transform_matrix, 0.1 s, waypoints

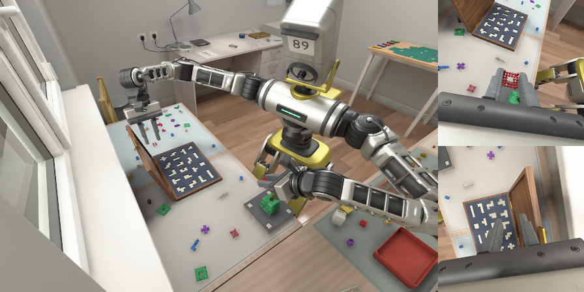R 499 -308 273, 8 32 -94, 97 -25 0, 30. L 338 67 217, -6 -78 -62, -100 8 0, 27. Base. Camera 763 273 759, -54 -52 -66, -69 72 0
right matrix: 0.237 0.968 0.081 0.499 0.913 -0.250 0.323 -0.308 0.333 -0.003 -0.943 0.273; gripper: 0.030
left matrix: -0.053 -0.997 -0.064 0.338 -0.617 0.083 -0.782 0.067 0.785 -0.002 -0.619 0.217; gripper: 0.027
base: 0.000 0.000 0.000

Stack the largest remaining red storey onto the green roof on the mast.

right matrix: 0.223 0.971 0.091 0.525 0.902 -0.241 0.358 -0.348 0.369 0.002 -0.929 0.287
left matrix: -0.107 -0.985 -0.137 0.298 -0.608 0.174 -0.774 0.081 0.786 0.001 -0.618 0.217; gripper: 0.020
